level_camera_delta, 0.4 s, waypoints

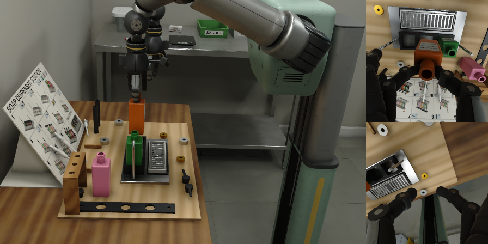R -84 513 1466, 0 100 0, 29 0 96, 31, tips 0 -26 145, 23 102 130, 0 23 146, -23 103 129. L -121 513 1251, 1 100 -1, 4 -1 -100, 16, tips 0 18 144, 23 -78 145, 0 -16 146, -23 -78 145. Base. Camera 764, 3 43 90, 100 -6 0

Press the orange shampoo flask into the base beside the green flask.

R500500500500499500499t500500500i500500500m500500500r500500500 L500557501500499500486t500474486i500500500m500540475r500499500 B500500500
